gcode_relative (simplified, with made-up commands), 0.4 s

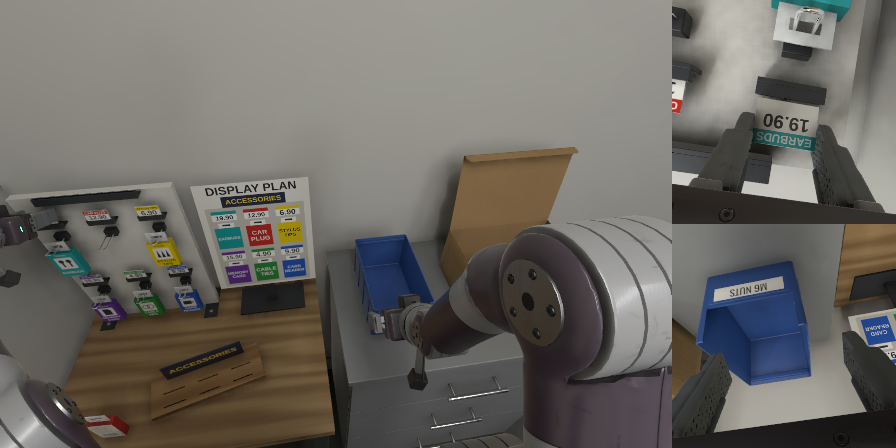R 370 -187 1049, 61 0 -80, 0 100 0, 94. L 642 553 1173, 90 0 -43, 0 100 0, 49. Base. Camera 24 -10 1646, 73 -10 -68, -14 -99 0

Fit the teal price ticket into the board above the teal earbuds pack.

T1 G91 G1 X-0.4 Y-0.1 Z0.1
T2 G91 G1 X5.4 Y-0.4 Z-8.2 A-0.2 B6.4 C-0.1 S46.8
